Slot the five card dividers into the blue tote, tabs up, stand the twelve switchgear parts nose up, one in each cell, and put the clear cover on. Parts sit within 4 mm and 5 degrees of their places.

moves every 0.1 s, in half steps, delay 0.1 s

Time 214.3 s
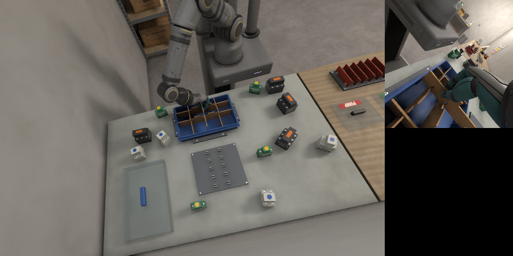C561 R482674366503600500595497530000t513533605i518546606m504544605e491578404

R500500500
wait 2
R500510500
R500522500
R502536499
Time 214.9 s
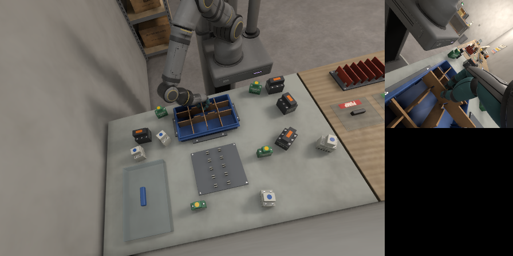C561 R482674366503600500595497530000t513533605i518546606m504544605e491578404

R502540499
R500538497
R500530500
R499518498
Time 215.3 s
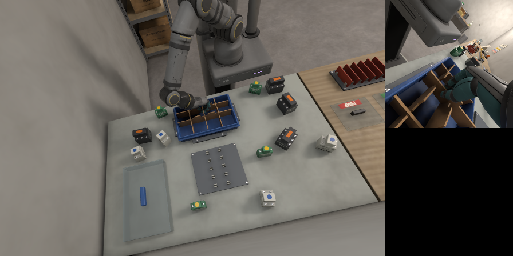C561 R482681366503600500595497530000t513533605i518546606m504544605e489581402

R500508500
hold
hold
Rt501505499i500497499m500498499
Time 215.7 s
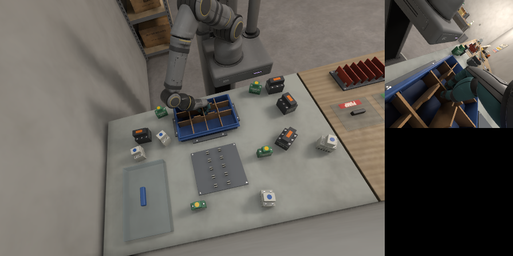C561 R482683366503600500595497530000t513533605i518546606m503544606e488582401

R500498500t500502500i500499500m500499500
Rt500499500i500501500m500501500
R500494500t500499500i500501500m500501500
R500474500t500498499i500502499m500502499
R502450496t500498500i500503500m500503500
R513422488t500495500i500506500m500506500
R529410472500502500500t500490500i500510500m500510500
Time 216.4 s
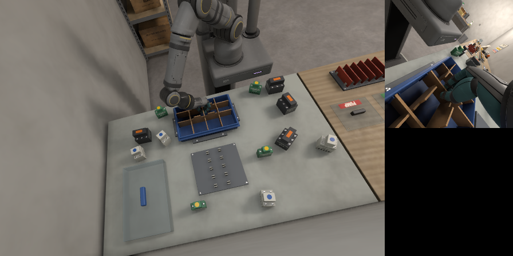C561 R482679366503600500595497530004t513531605i518548606m503546605e490580402

R557428449500506500500t500486499i500513499m500513499
R580460427501508502500t500485499i500514499m500514500
R599486411501510502500m500511500
R604498405501512502500
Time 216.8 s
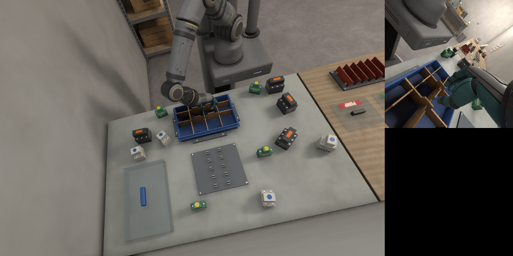C561 R490667359503600500596498528029t513518605i518561605m503559605e495576405

R605500404498512501500
R604500405498512501500
R604500405498512501500
R607500405500512500500
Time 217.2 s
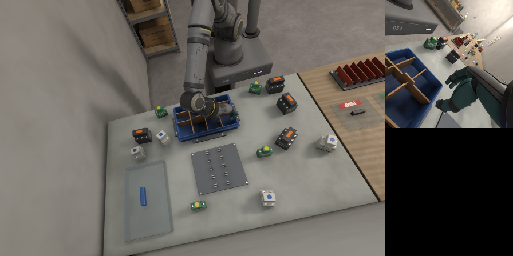C561 R507667343501600500598499522041t513512604i518566605m503566605e499579398

R607500405500512500500
R604500405498512501500
R604500405498512501500
R599504408498510501500
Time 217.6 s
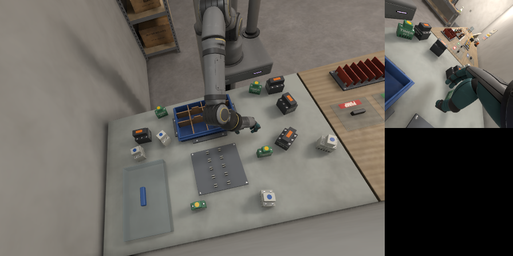C561 R525667328501600501599499515041t513512604i518566605m503566605e504585390

R580516427498508501500
R555530450
R527528473497504500500
R511516487
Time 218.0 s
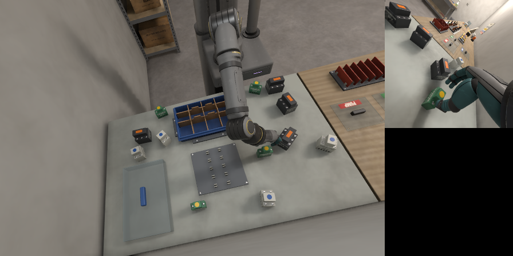C561 R540669315500600501599500510041t513512604i518566605m503566605e510594381

hold
R500500500500500500500
hold
hold
R500514500t500506500i499495500m500495500
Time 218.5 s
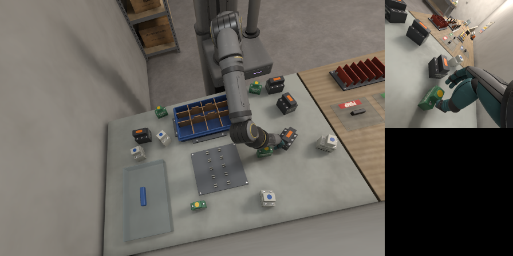C561 R541671313500600500600500509041t513512604i518566605m503566605e510595380

R501526502e507510492
R501536502i500495500m500495500
R500534500t500504500i500495500m500495500
R498524501t500503500i500495500m500495500
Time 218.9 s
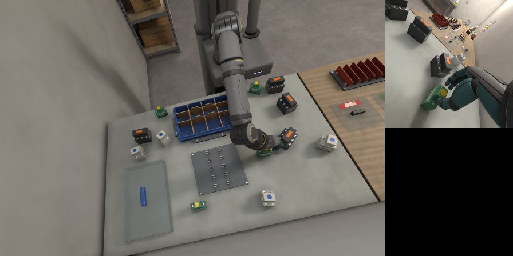C561 R542675313500600500600500509031t513518604i518561605m503561605e511597379

Rt500503500i500496500m500495500
Rt500504500i500495500m500495500
Rt500503500i500498500m500499500
Rt500510498i500495499m500498499
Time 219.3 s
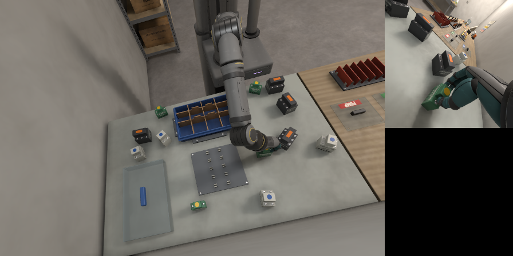C561 R542678313500600500600500509025t513519605i518557606m503556606e511598379

Rt501517495i500491497m500496498
Rt501519494i500489496m500494497
R500498500t502520494i499487496m500492497
R500484500
R500464500
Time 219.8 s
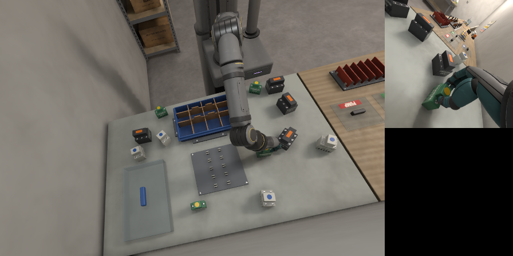C561 R542678313500600500600500509023t513521604i518556605m503556605e511598379

R500432500m501493498
R495408504
R481394514
R464400531500498500500
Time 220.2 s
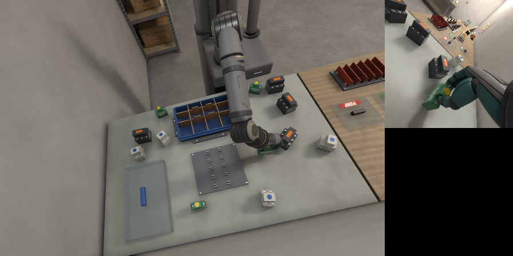C561 R542669313500600500600500509023t513521604i517556605m504556605e511594381

R440430554
R423462571
R410486580502496499500
R405496584
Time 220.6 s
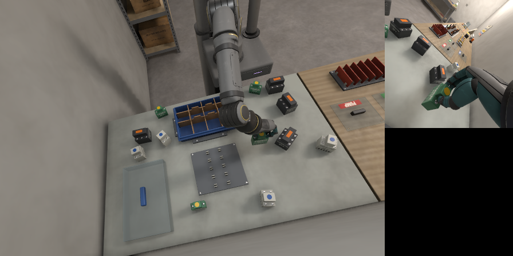C561 R533656321500600499600500510023t513521604i517556605m504556605e508584389

R405498587502496499500
R405500587501496502500
R405500587
R405500587501496502500
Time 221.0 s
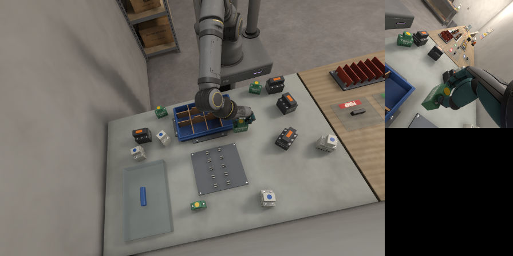C561 R517655335500600500599500512023t513521604i517556605m504556605e504577399

R404500585
R404498585502496499500
R406498585502496499500
R406498585
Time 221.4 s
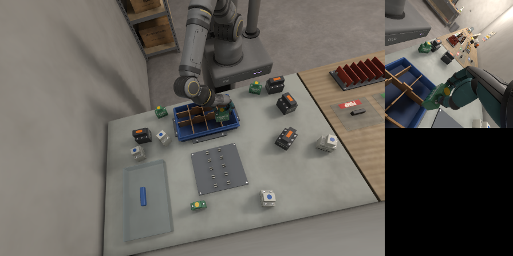C561 R501655349500600499599500514023t513521604i517556605m504556605e502573407

R406500585501496502500
R405500584
R408502581501496502500
R416508576
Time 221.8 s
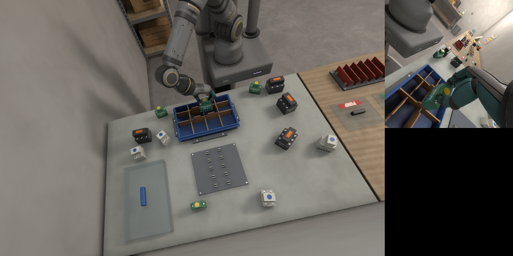C561 R485655364500600500599500515023t513521604i517556605m504556605e499571413

R438522558
R458532538502498499500
R480528517
hold
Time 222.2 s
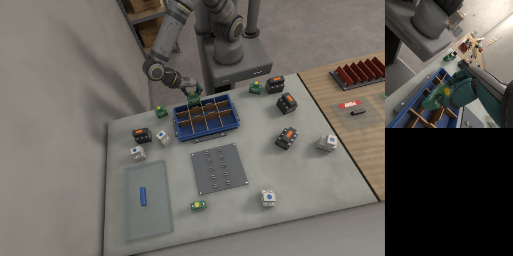C561 R473658374500600500599500517023t513521604i517556605m504556605e496572414

hold
hold
hold
hold
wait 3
